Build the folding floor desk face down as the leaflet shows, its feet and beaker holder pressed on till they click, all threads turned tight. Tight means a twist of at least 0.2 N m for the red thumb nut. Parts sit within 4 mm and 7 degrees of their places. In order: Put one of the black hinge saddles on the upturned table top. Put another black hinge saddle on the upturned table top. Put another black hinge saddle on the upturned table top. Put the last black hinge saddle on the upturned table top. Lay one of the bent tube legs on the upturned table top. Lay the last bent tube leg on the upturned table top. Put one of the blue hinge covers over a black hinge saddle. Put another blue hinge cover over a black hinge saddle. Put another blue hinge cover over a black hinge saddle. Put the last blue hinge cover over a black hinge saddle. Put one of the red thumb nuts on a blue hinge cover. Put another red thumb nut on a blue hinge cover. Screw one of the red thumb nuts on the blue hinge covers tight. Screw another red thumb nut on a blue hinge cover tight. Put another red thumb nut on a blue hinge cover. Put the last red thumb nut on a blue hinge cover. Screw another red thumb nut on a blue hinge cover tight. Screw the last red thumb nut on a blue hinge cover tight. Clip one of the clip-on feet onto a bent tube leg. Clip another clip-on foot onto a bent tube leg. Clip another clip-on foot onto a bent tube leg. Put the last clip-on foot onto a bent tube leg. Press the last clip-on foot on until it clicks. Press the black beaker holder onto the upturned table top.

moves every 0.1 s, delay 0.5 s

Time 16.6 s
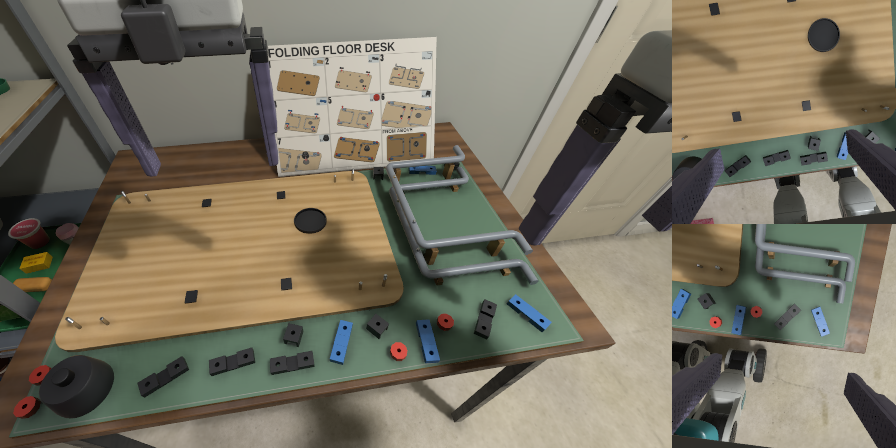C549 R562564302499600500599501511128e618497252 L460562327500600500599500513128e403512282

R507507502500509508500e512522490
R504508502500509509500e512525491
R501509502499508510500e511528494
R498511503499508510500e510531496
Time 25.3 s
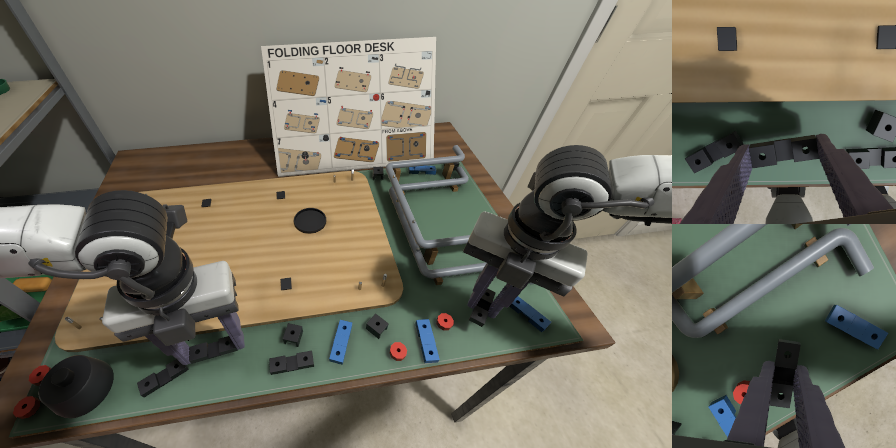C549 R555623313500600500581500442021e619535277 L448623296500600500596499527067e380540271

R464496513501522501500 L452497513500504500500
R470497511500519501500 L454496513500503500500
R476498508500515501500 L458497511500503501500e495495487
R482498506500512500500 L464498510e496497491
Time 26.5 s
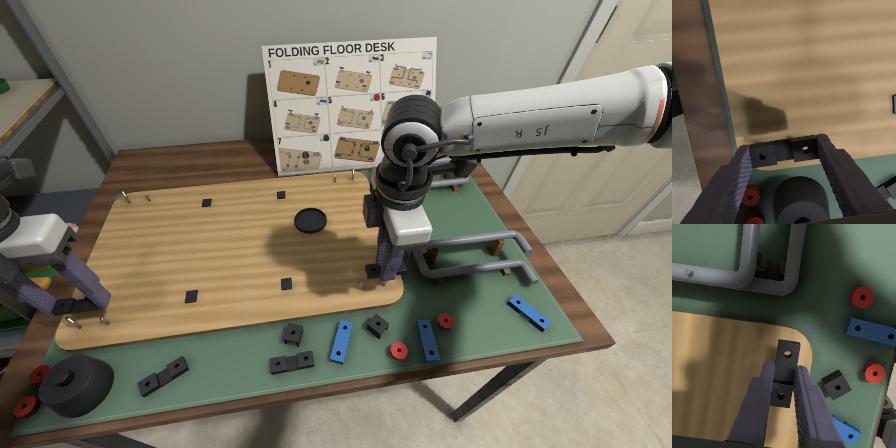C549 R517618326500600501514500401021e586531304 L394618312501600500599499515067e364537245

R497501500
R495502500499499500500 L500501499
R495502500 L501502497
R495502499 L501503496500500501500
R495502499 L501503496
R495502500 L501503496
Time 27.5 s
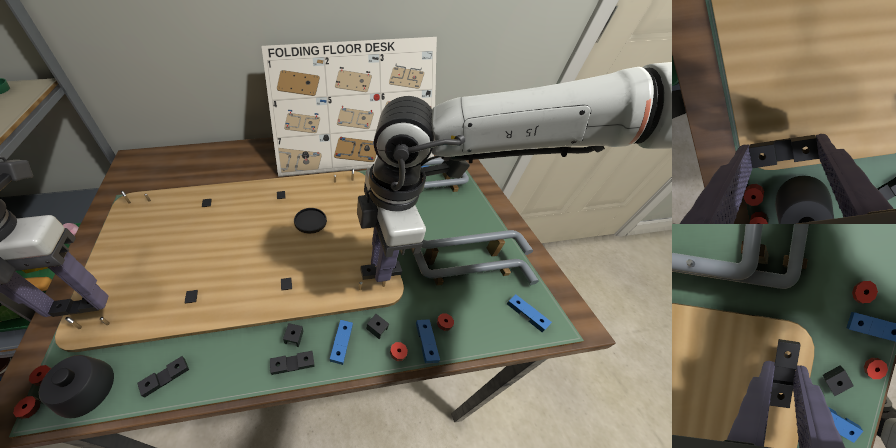C549 R515619326500600500515500401021e584532304 L394619311500600500599500514067e363537244

R499505500 L501505500
R500505500 L500505500
R501506500 L500505500
R501508500 L500506500
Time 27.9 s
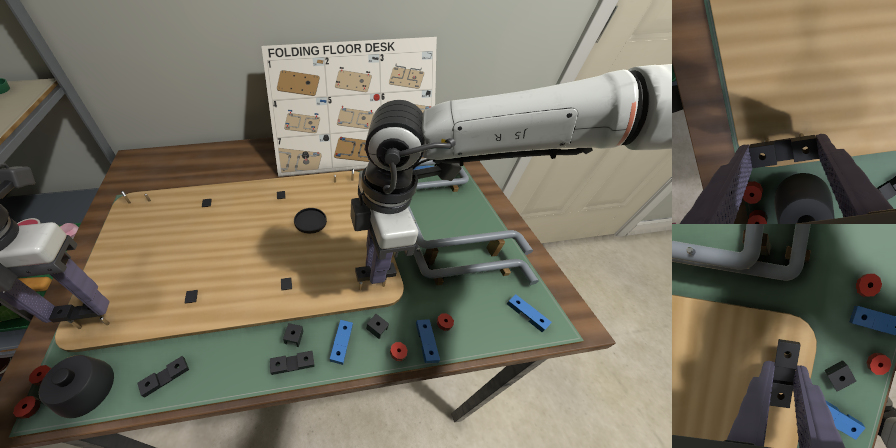C549 R513620326500600500516500401021e582532305 L394620310500600500599500514067e363537243

R500509500 L500506501
R500505500 L500505500
R500504500 L500505500
R500505500 L500506500
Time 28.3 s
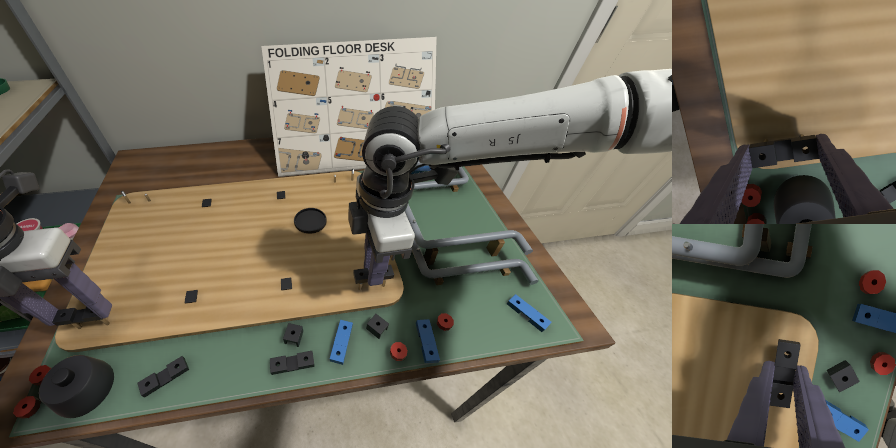C549 R512622327500600500515500401021e581533306 L394622309500600500599500514067e363538243

R500506500 L500506500
R500505500 L499505500
R500505500 L500505500
R500506500 L500505500
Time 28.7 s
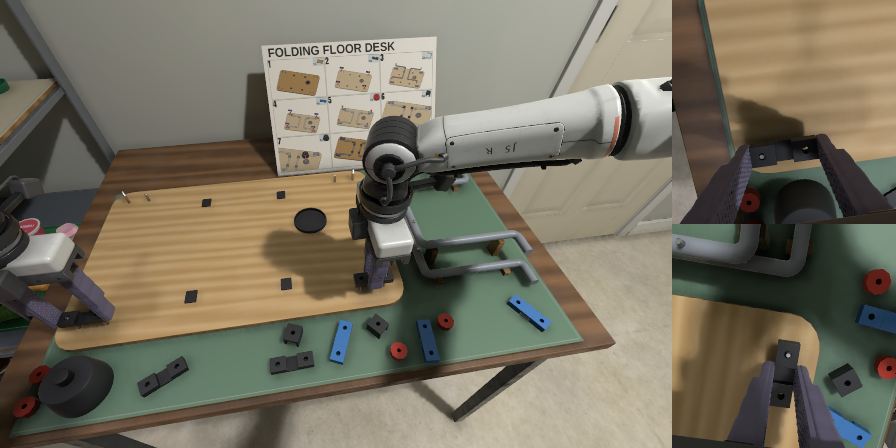C549 R513625326500600500515500401021e581535306 L394625309500600500599500514067e363539244

R500506500 L500505500
R500505501 L500505500
R500505501 L500505500
R500504500 L500504500
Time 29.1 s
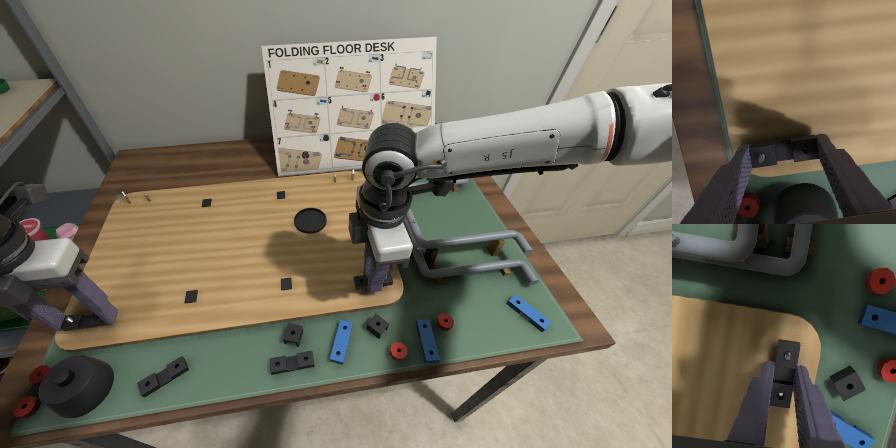C549 R513627326500600500515500401021e581536306 L394627309500600500599500514067e363540244

hold
hold
hold
R500500500500500500510 L500501500500500500510
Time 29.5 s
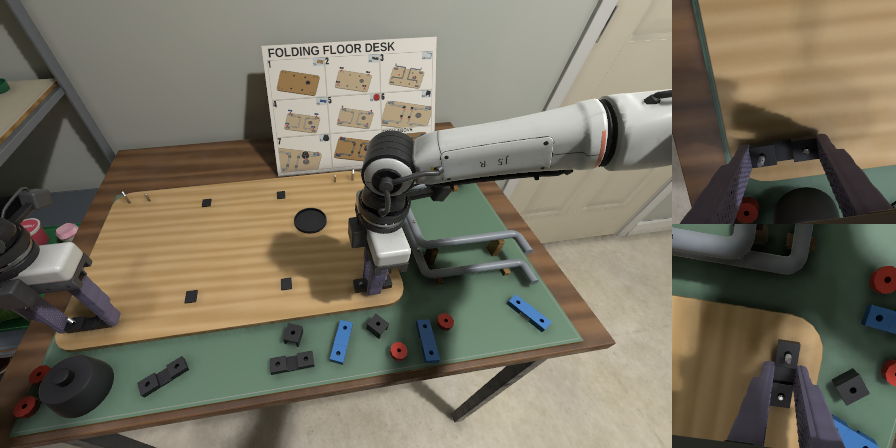C549 R513629326500600500515500401021e581537306 L394630309500600500599500514067e363540244

R500500500500500500509 L500501500500500500509
hold
hold
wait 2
R500494500 L500494500
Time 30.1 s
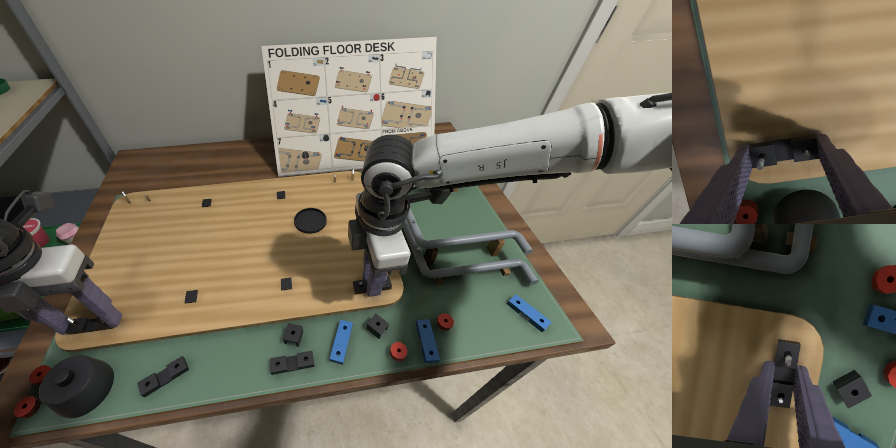C549 R513630326500600500515500401021e580538306 L394630309500600500599500514067e363541245

R499482500 L500484500
R496474496500494501540 L502474499501500500503
R492473489500484500540e500483499 L505466497
R488479484500474500540e494486501 L515469492500496500500e499489496
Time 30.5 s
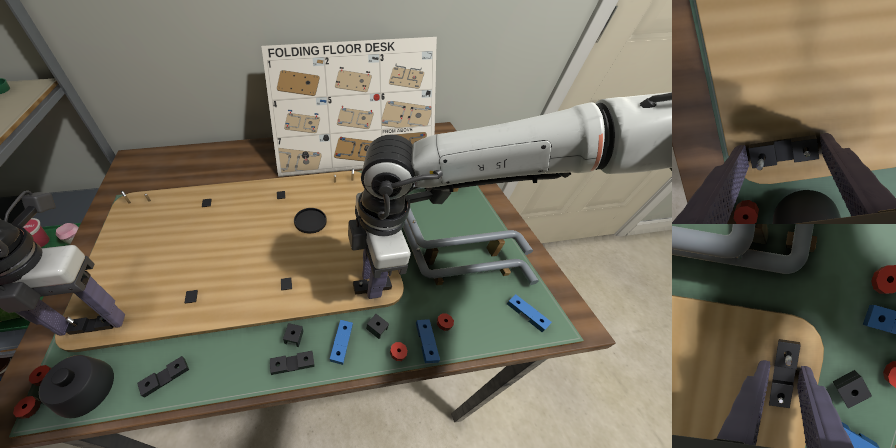C549 R513630326500600500515500401030e580538306 L394631309500600500599500514076e363541245

R486486482500467500538 L529482484499489500500
R485492482500463500500 L538494479499485500500
R485495481500462500500 L541503478500484500500
R484496481500462500500 L540507478500484500500
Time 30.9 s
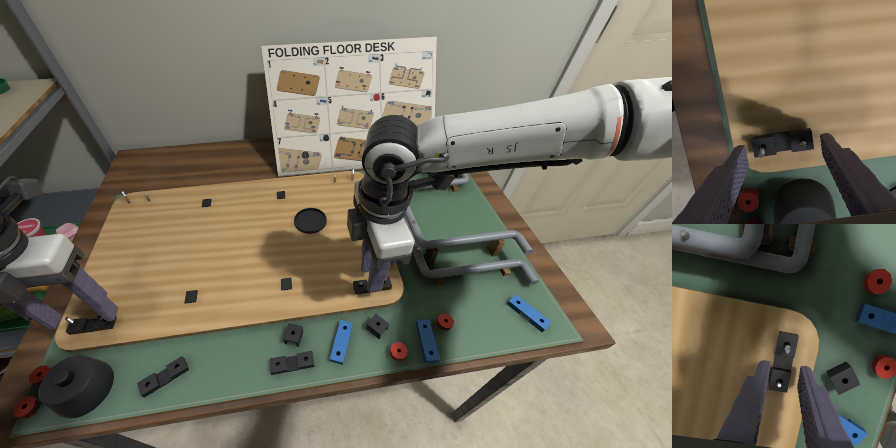C549 R511622325499600500522500403031e581535306 L395622309500600501599500514076e363539243

R484497480500461500500 L537507479499485500500
R485497480499461500500 L533506482499487499500
R485497481499462500500e484497503 L529505485500489499500e506499512
R485497482500464500500 L523504488500491499500
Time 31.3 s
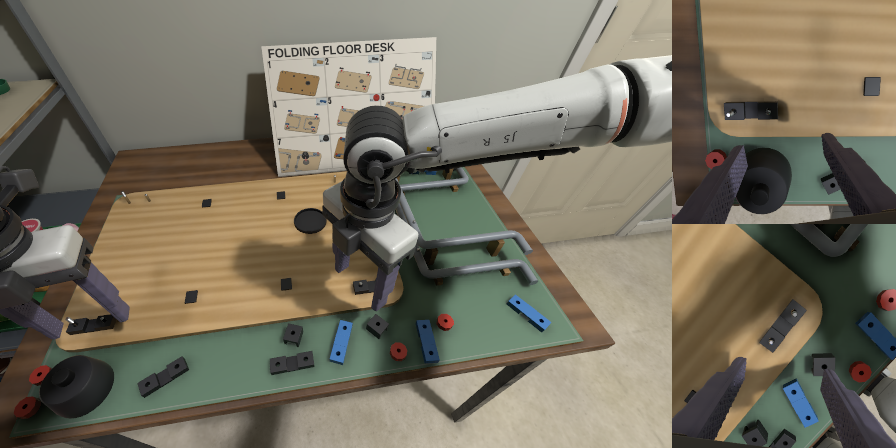C549 R505617317499600500567501426078e578531306 L408616302499600501595500531079e362536242

R487497484500468500500 L517503491500493500500
R491498488500478500500 L511502494500496500500
R496500495500490500500 L505501497
R499500499
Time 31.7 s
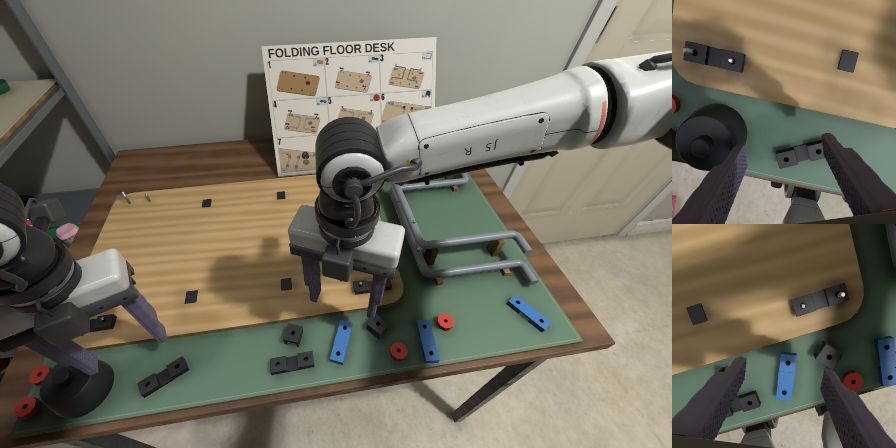C549 R498615309500600499597500476078e572531308 L423619293499600500587501550079e365537247

hold
hold
L499510500
L499521500499499499500
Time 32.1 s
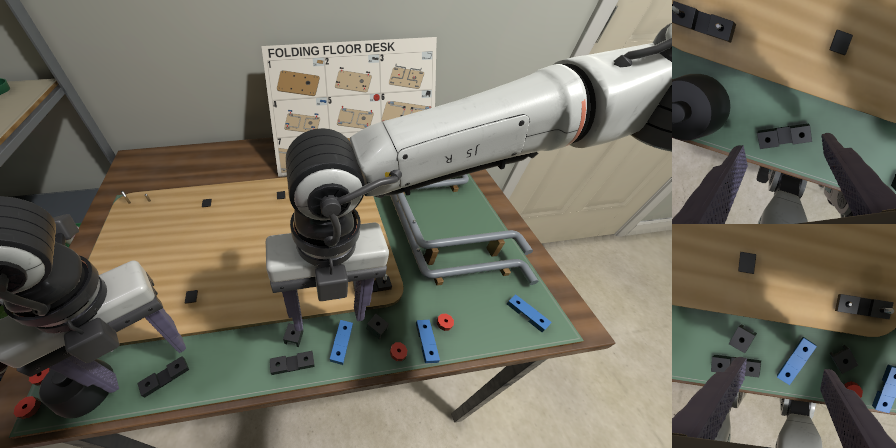C549 R493614302500600500599500517078e566530309 L430620289499600501582501558079e367537252

L499526500
L499525501
L500520500
L500514500500500500481
L501507500
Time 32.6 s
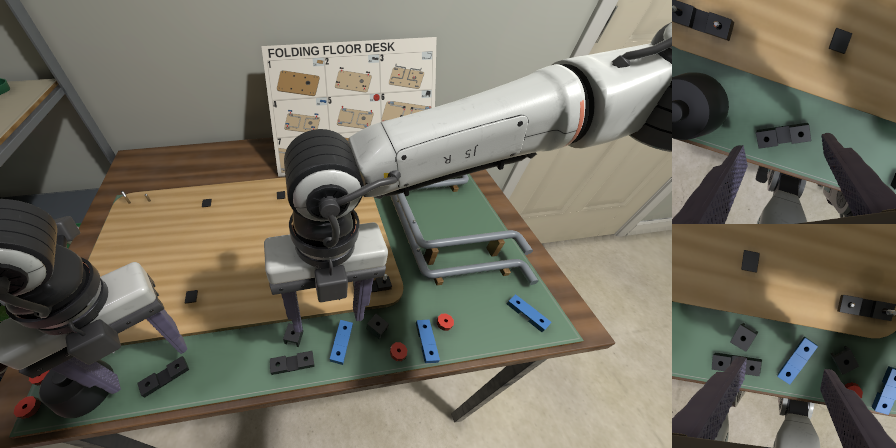C549 R493614303500600500598500518078e566530309 L430621289499600501582500557079e367538252

hold
hold
hold
hold
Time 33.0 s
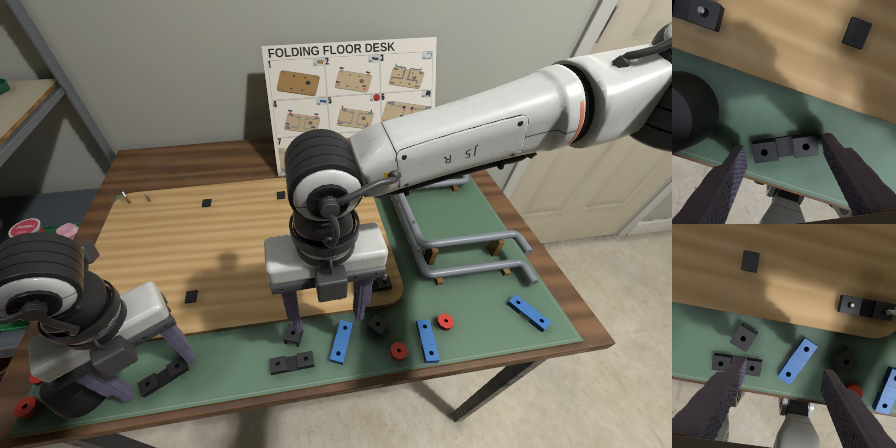C549 R493614303500600500598500517078e566530309 L430632289500600499581500558079e367543253

R498501499 L499498501500500500492
R490504494 L499488502
R482507488 L497477504500498500500
R476509484500501500500 L488472514500489499500
R474510483 L479473526500478500500e496487495
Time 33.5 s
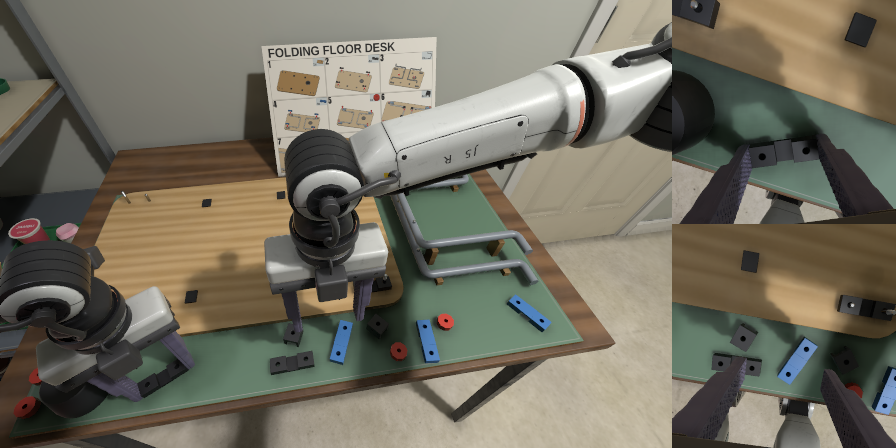C549 R493614303500600500598500517078e566530309 L430634289500600499581500558067e368543254

R478508485 L472481536500470500500e500489499
R484506490 L469489541500465500500
R491503495 L468492542500464500500
L467492543500464501500
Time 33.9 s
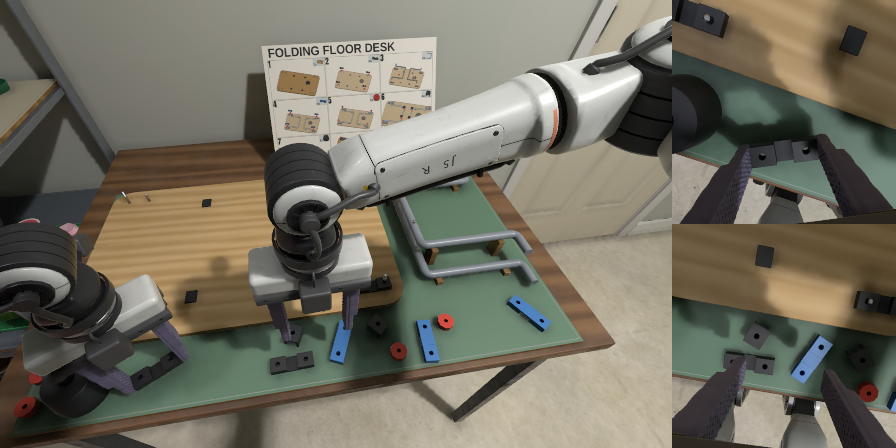C549 R488616299500600500599500517078e562531310 L429627291500600500580500561067e367541253

L467493543501463501500
L467493542501463501500
L467493541501464501500
L469494540501466501500e513496519
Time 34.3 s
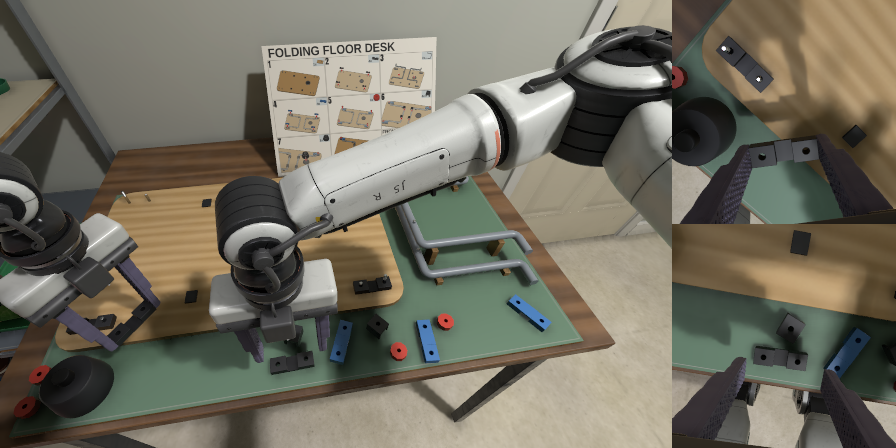C549 R479619294500600500599500517078e551534310 L416619307501600499543500590067e367537252

L473495535501470501500
L477495529501475501500
R500500500 L483496522501481501500
L488497516501487501500
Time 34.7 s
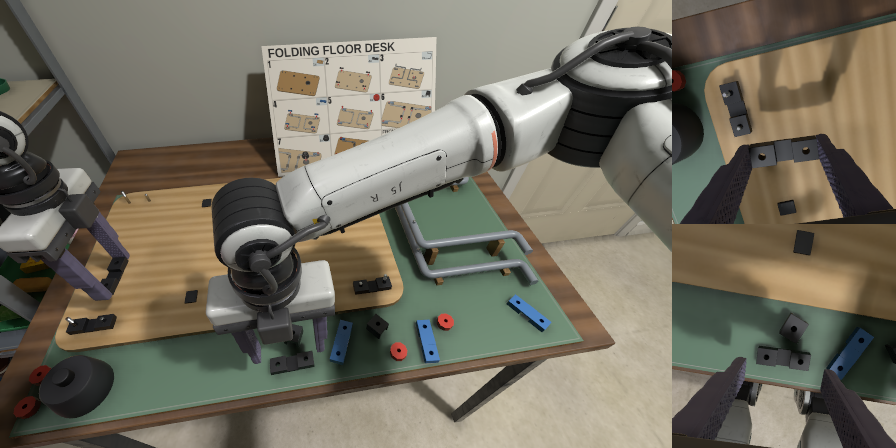C549 R479619293500600500599500517078e550534310 L402616326501600499487501599067e370537258

L493499509501493500500
L498500503500498500500
hold
L500500499
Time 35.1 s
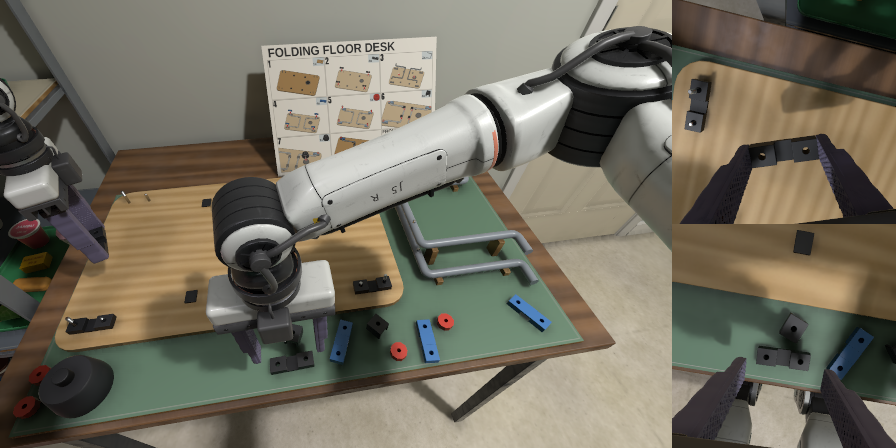C549 R479619293500600500599500517078e550534310 L391613340501600500447501585067e376536266

R500502500
R500511500
R500520500
R500525499
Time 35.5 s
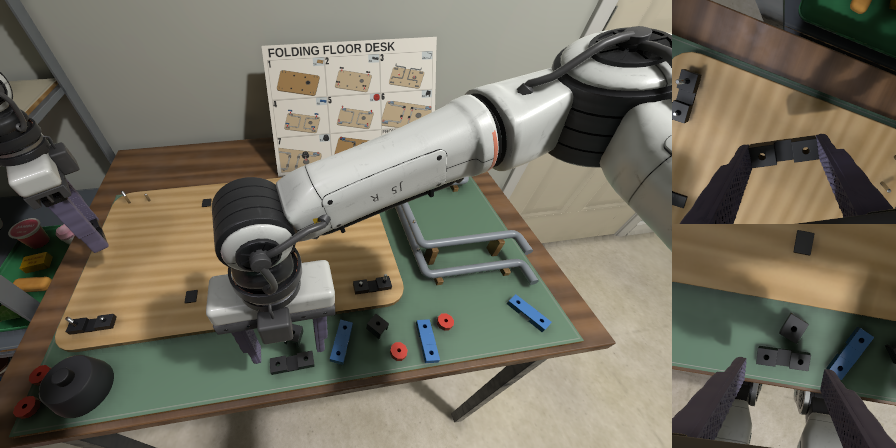C549 R479619293500600500599500517078e550534310 L389613344501600500439500580067e379537269

R499525500501500500500
R500521500
R500514500500500500482
R500507500
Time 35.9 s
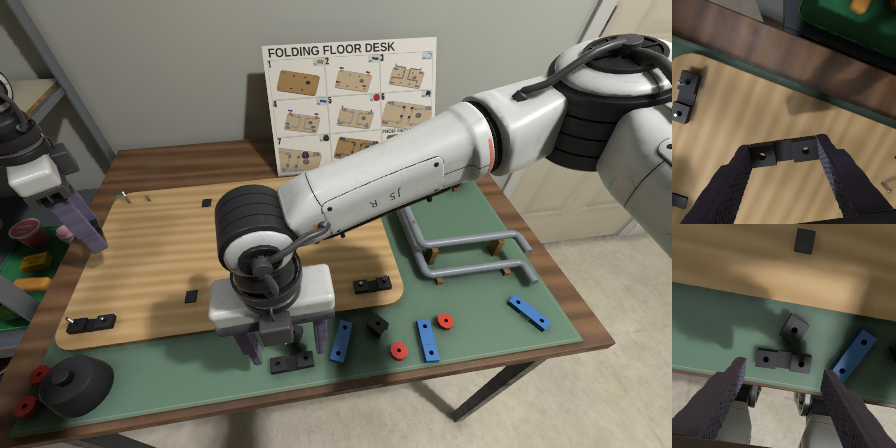C549 R479623294500600500599500517078e550535310 L389613343501600500440500580067e379536269

R500502500
hold
hold
hold
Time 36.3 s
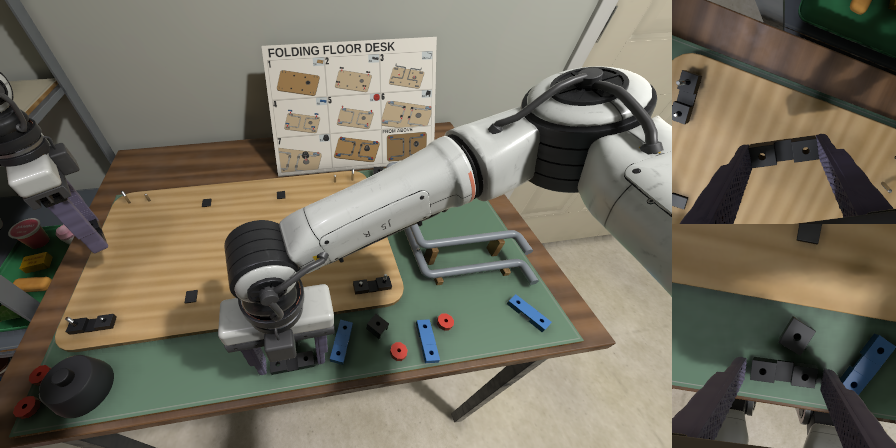C549 R479632293500600500599500517078e548541310 L389613343501600500440500580067e379536269

R500498500500500500492 L500500500500498500500
R500489500 L500502500500486500500
R500478501e503484501 L500505500500472500500
R502468505 L500506500500466501500
R505464511 L500506500500466501500
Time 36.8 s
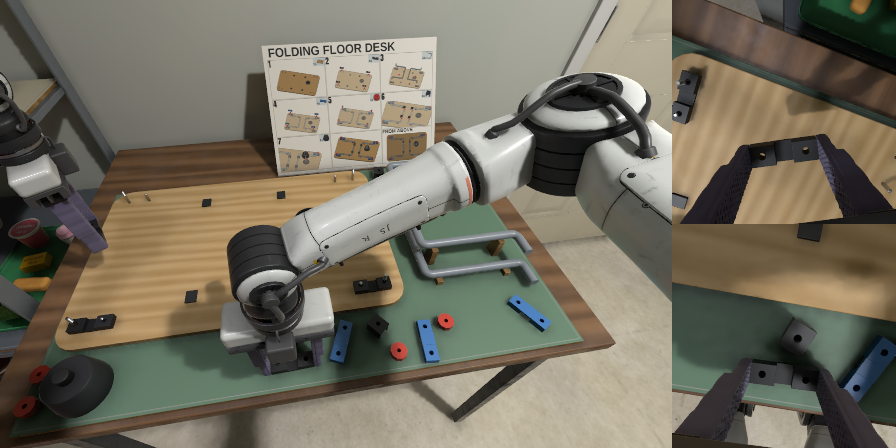C549 R479634293500600500599500517067e548542310 L389613343501600500440500580067e379536269

R510472525500500500500 L501507500500466500500
R514484539 L501506500500466500500
R517494546500501500500 L500505500500465500500
R517500547 L500505500500468500500
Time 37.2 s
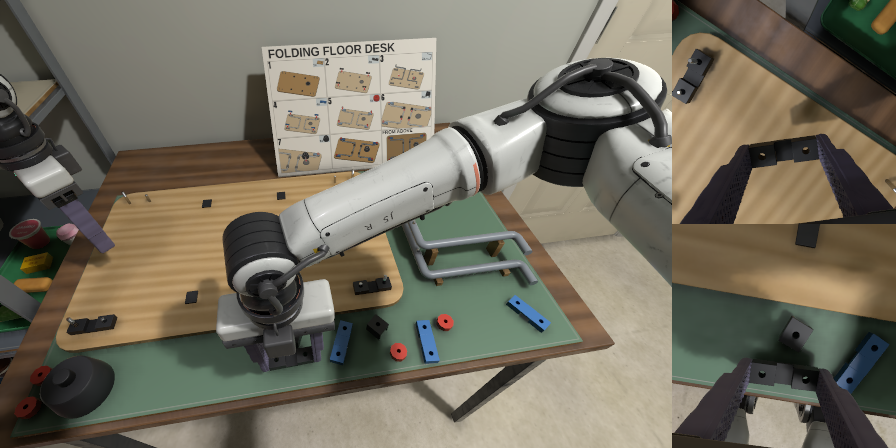C549 R479628294500600500599500517067e548539310 L389615343500600500420500559067e379538269

R517502547 L500503499500480500500
R518502547
R518501547501501500500
R517501546
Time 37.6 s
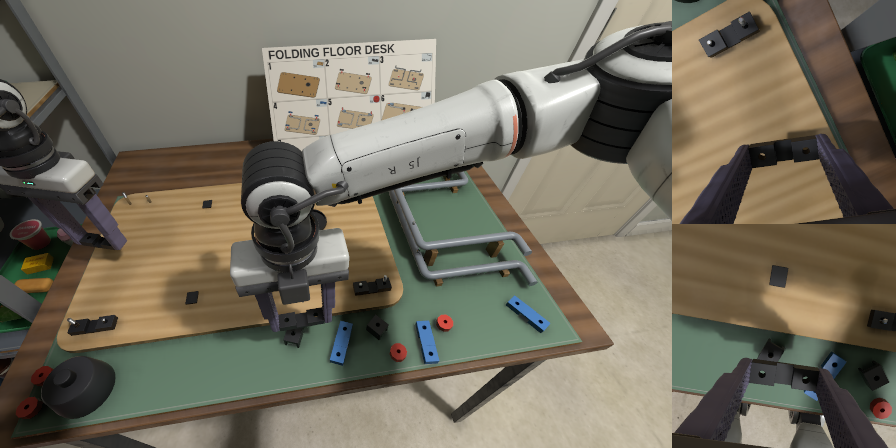C549 R484617307500600500599500516067e556533310 L389618343500600500401500511067e379538270

R517502547
R518502547
R517501545501501500500
R515501541
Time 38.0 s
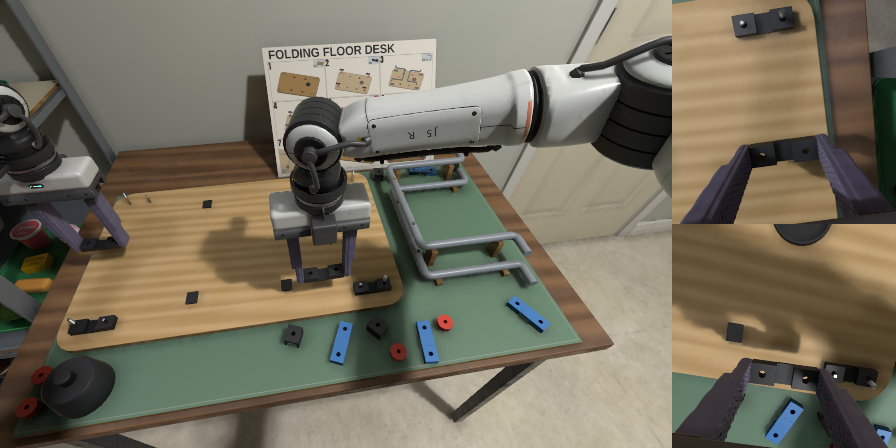C549 R492618327500600500599500516067e563534310 L389619343500600500401500487067e379539270

R513501536
R511501530
R508501523
R505500516
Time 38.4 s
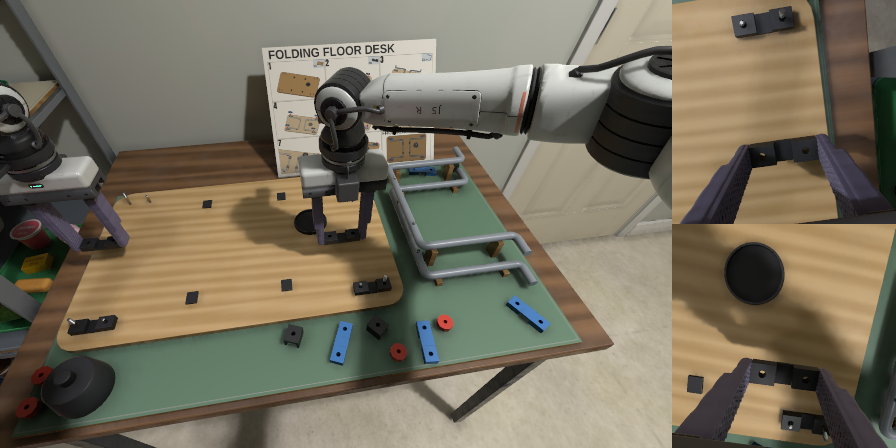C549 R500619348500600500599500515067e564537310 L389619343500600500401500487067e379539270

R503500509
hold
hold
hold
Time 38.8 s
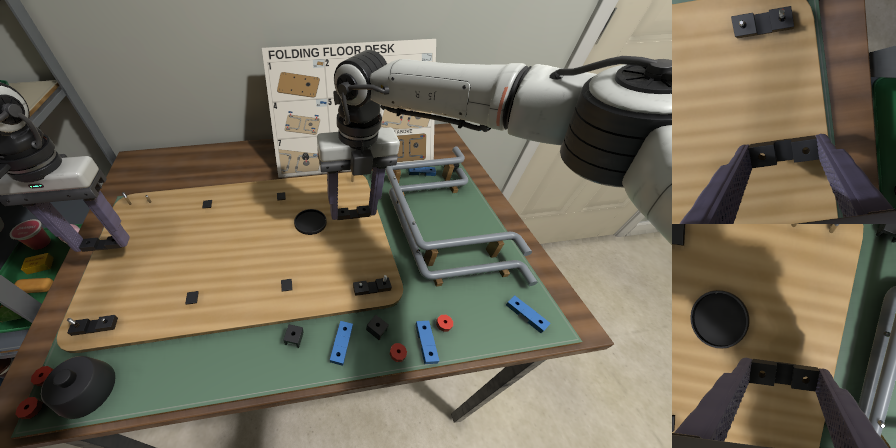C549 R506619363500600500599500514067e559540310 L389619343500600500401500487067e379539270

B501500500
B509500500
B522500500
B537500500
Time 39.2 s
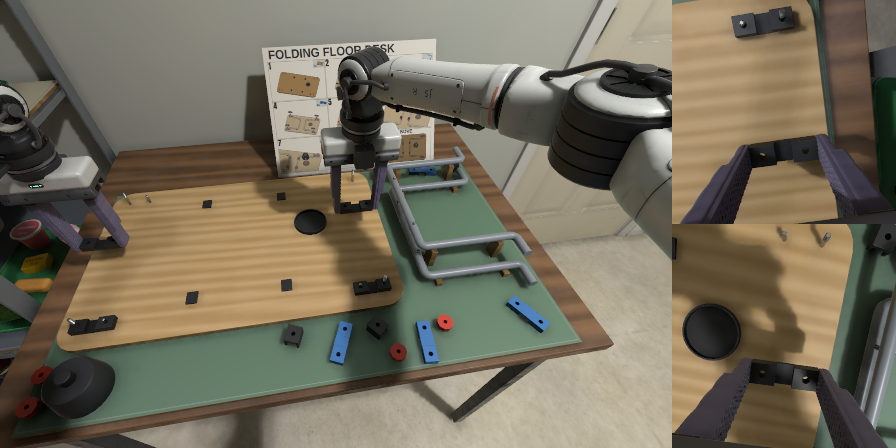C549 R507619366500600501599500514067e557540310 L389619343500600500401500487067e379539270

B549500500
B555500500
L500501501 B555500500
B549500500
B539500500
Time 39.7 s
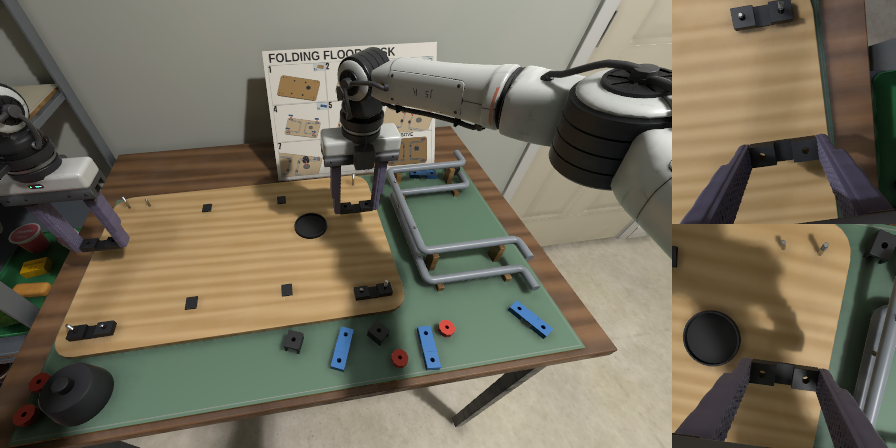C548 R507619366500600501599500514067e557540311 L389619343500600500401500487067e379539271

B525500500
B510500500
hold
hold
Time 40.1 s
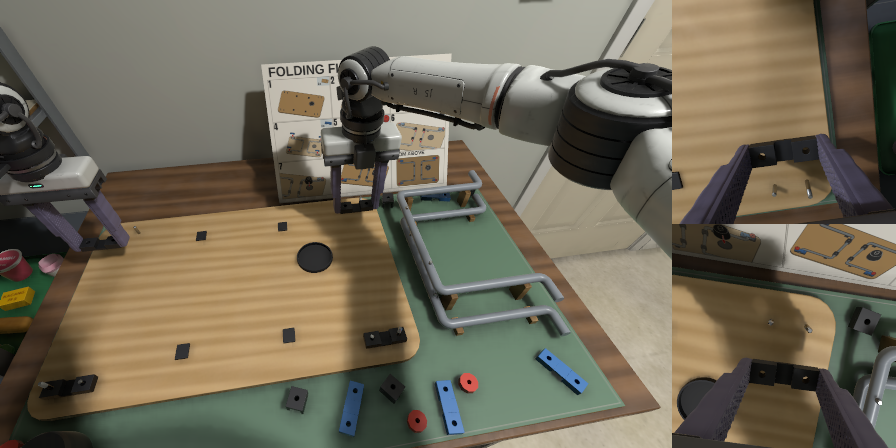C549 R507619366500600501599500514067e557540310 L389619343500600500401500487067e379539270

R500500499 B501500500
R501502498
R501502496 L500501502
R500501494 L500502502
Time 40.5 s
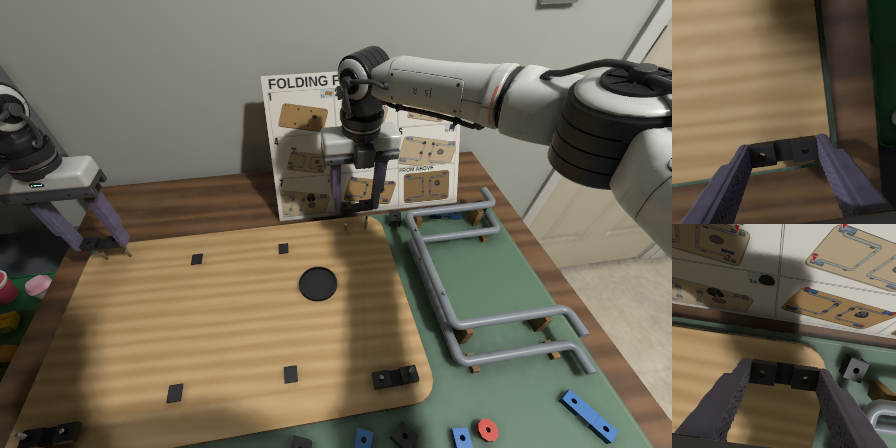C549 R507620366500600500599500514067e557540309 L389619343500600499401500487067e379539269

R500501494 L500503503
R501502495499500500500 L500504503500499500500
R501503496 L500505503
R500504496 L500505502501500500500
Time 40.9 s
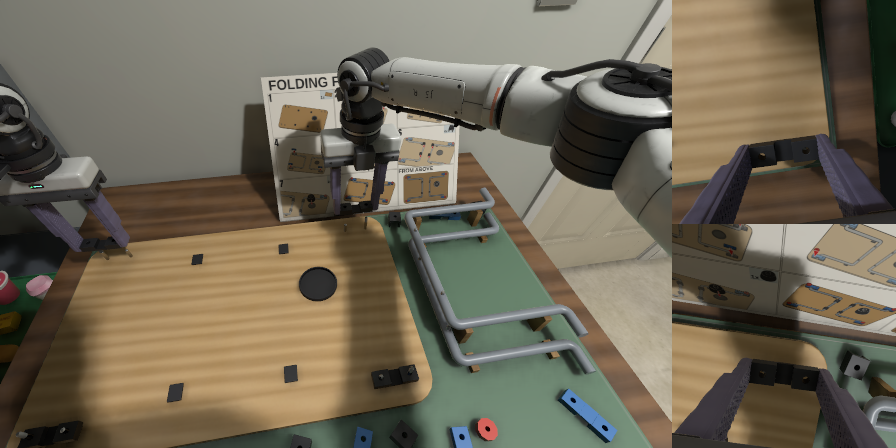C549 R507620365500600501599500514067e558540310 L389619343500600500401500487067e379539270

R500505498 L500505501
R500505499 L500505500
R500505500 L500505500
R500506500 L500505500
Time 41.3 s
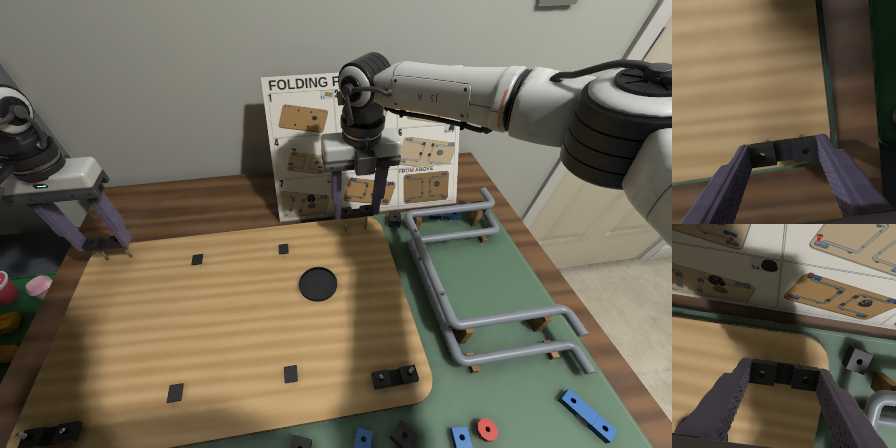C549 R507620363500600500599500514067e560540310 L389620344500600500401500486067e380540271

R500506500 L500506500
R500506499 L500505500
R499505499 L500505499
R499505499 L500505499
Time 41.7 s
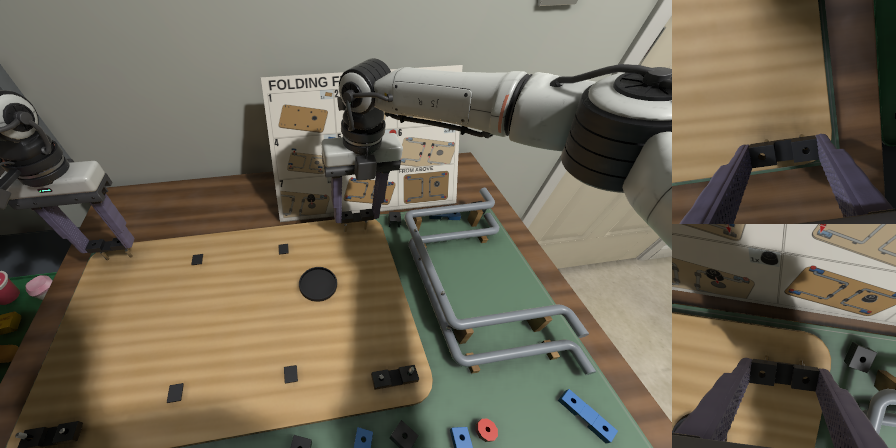C549 R507622362500600500599500514067e560541310 L389623345500600500401500486067e381541271

R500506499 L500505500
R500506499 L500506499
R500507499 L500506499
R501507499 L500506499
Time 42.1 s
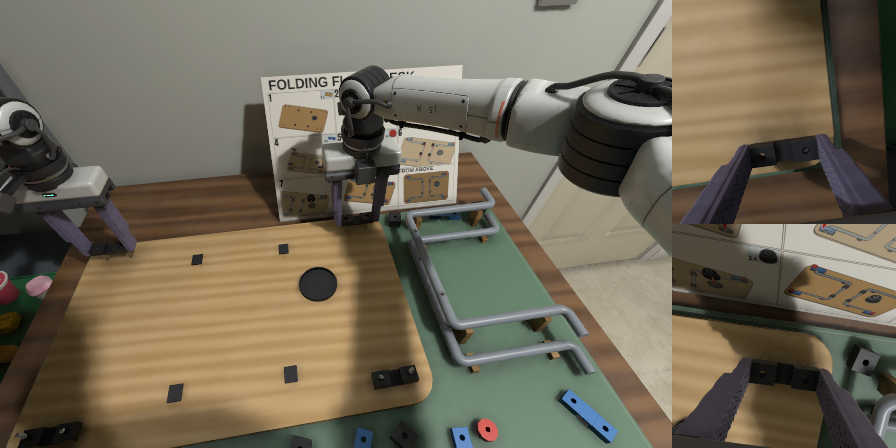C549 R507625362500600500599500514067e560542310 L389625345500600500401500486067e381542271

R501506499 L500505499
R500506499 L500505499
R500506499 L500506499
R501506499 L500506499
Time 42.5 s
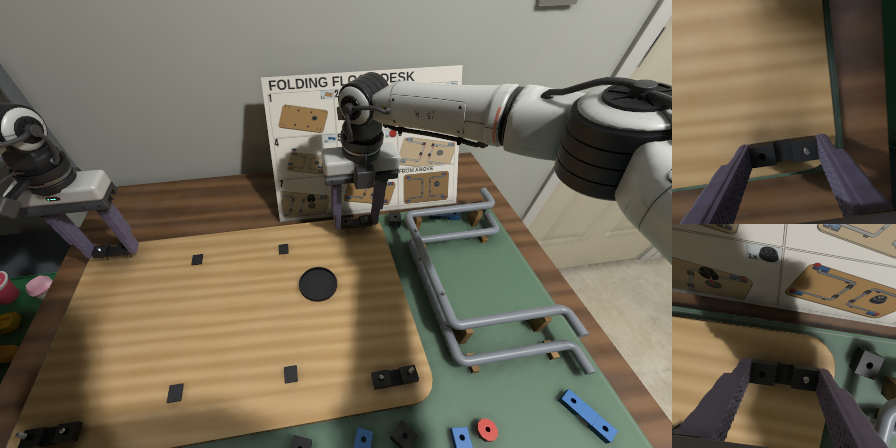C549 R507627362500600501599500514067e560544310 L389627345500600501401500486067e381543272

R501505499 L500504499
hold
hold
hold
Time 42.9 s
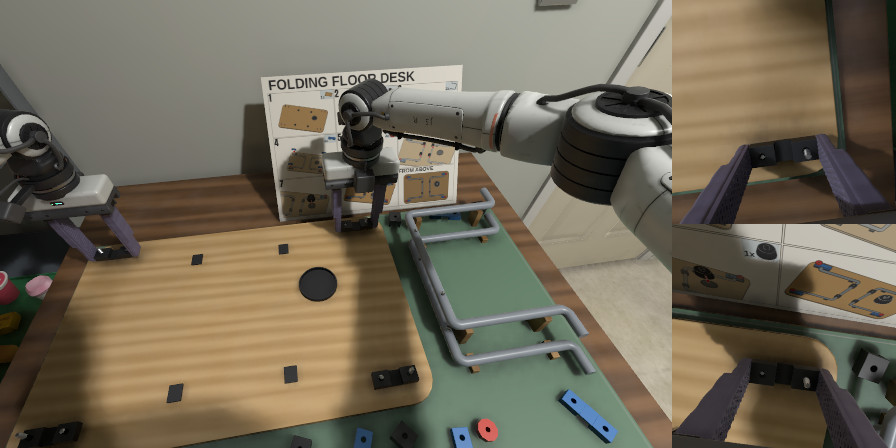C549 R507629362500600500599500514067e559545310 L389630345500600501401500486067e381544272

R500500499500500500510 L500500499500500500510
R500500499500500500509 L500500499500500500509
hold
hold
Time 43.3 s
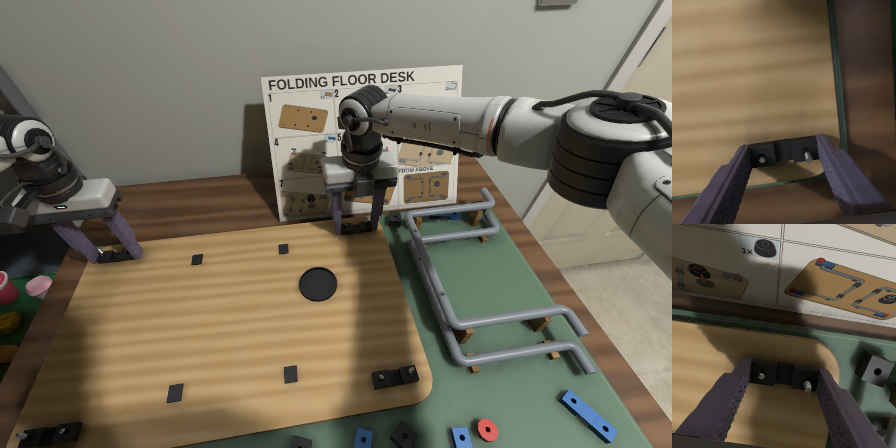C549 R507631362500600500599500514067e559546310 L389631345500600501401500486067e382545272

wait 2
R501494501 L499494500
R501483501500500499500 L499483500
R501470500 L501471501
R501460498 L502462501499500500500
R509461491500500500460 L502464500499508500460
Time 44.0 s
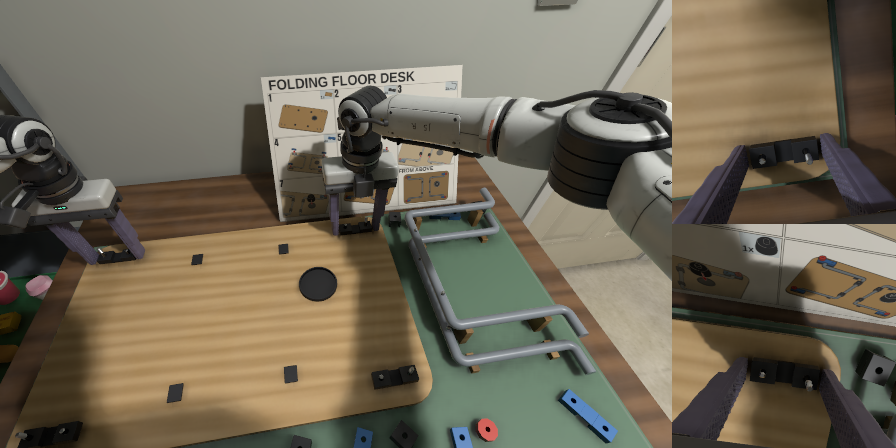C549 R507631362499600500599501514076e559546310 L389631345500600501401500486076e381545272

R521471480500500500460 L503475500499521500460
R531484472499500500460 L504484500499531500460
R536495468 L505487500500535500500
R537502467499500500469 L505488500500535500465
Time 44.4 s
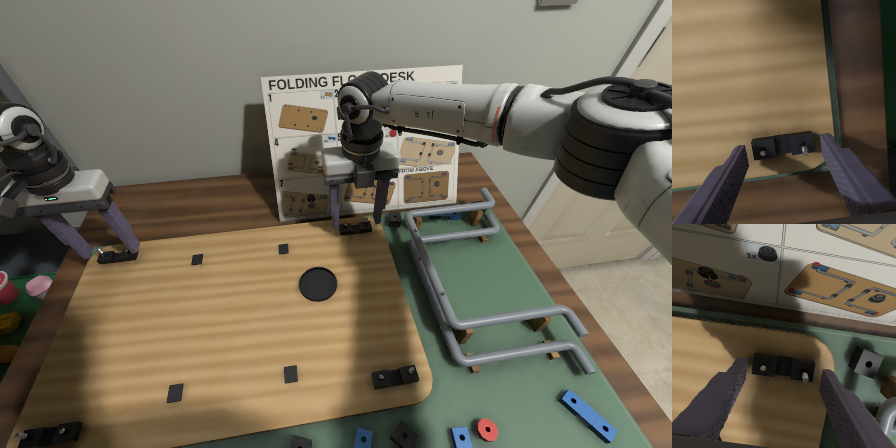C549 R508624362500600500599500514076e560542310 L389624345500600501401500486076e380542271

R536504467 L504488500500535500500
R533504471e537496482 L505488501500535500500
R527503475 L506488501500535500500e502494503
R521502480 L507489501499535500500e503493502
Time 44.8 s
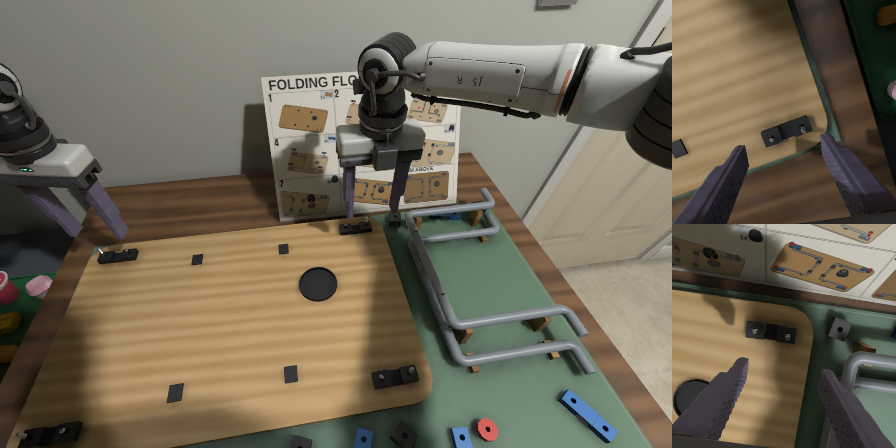C549 R515611354500600501599500514063e574534308 L390612345500600500401500514068e380537271

R516502485 L507489501500535500500e502494502
R511502491 L507490501500535500500
R505501496 L507490500500535500500
L506492500500526500500
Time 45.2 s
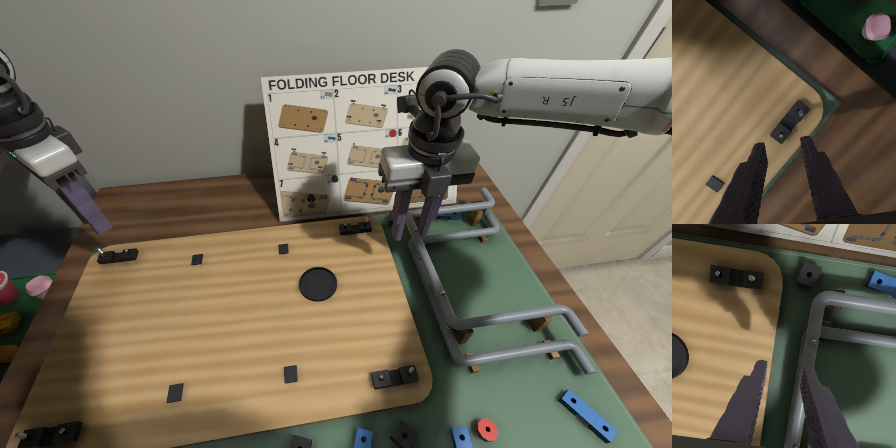C549 R531612340500600501599500514033e594533300 L392607345500600500422500563033e380535271

L502496500500512500500
hold
hold
R499509501
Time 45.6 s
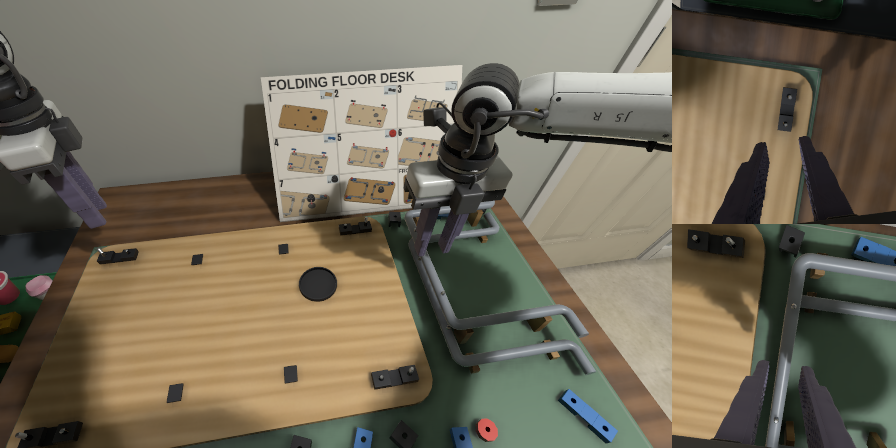C549 R538613333500600500599500514032e601532295 L395602345499600500465500594033e381533271

R499518501
R499521501
R499519500
R500516500
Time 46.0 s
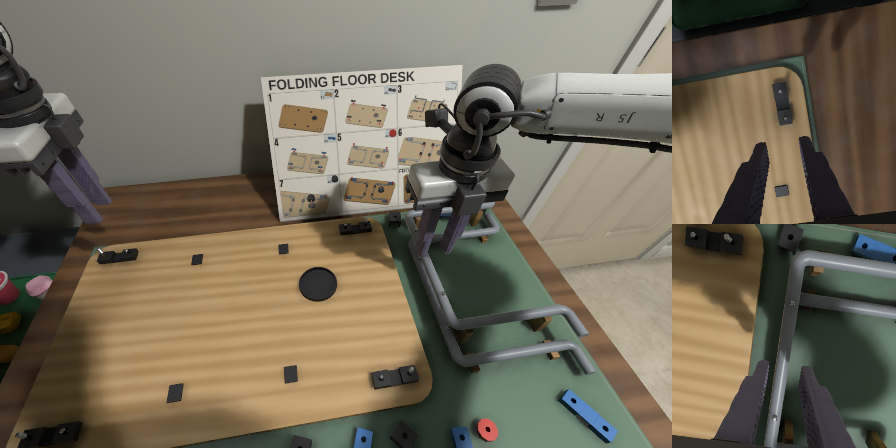C549 R538613333500600500599500514032e602532295 L397600345499600500489500599033e381532271

R500511500
R500506500
hold
hold
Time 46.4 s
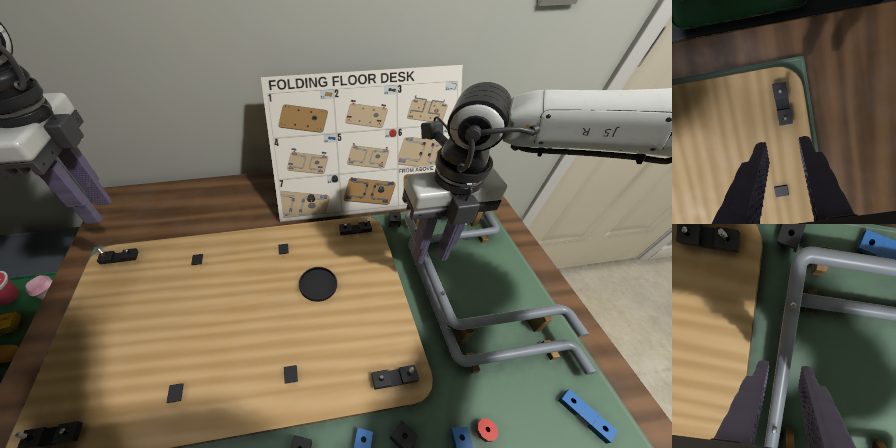C549 R538619333500600500599500514032e601535296 L397600345500600500489500599033e381532271

R500500500500500500475
hold
hold
hold
